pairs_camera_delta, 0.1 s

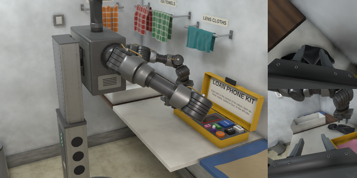R 195 49 1675, -31 -13 94, 95 -12 29, 60. L 364 24 2031, 24 64 73, 86 21 -47, 50. Base. Camera 1648, 1 -92 -39

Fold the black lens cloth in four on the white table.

R: position x=+0 y=+0 z=+0 | L: position x=+1 y=+2 z=+3 rotation rx=+0.2 ry=+0.2 rz=-0.3 | base forward=+0 left=+0 turn_left=+0.0
